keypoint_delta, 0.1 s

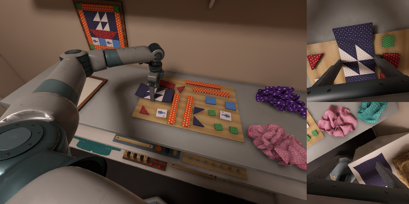R 525 313 46, 0 100 0, 60 0 -80, 128. L 9 564 609, 0 100 0, 27 0 96, 111. Base. Head 34 47. Camera 587, 0 73 69, 100 0 0

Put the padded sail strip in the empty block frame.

R500500500 L496483501497500492501500507
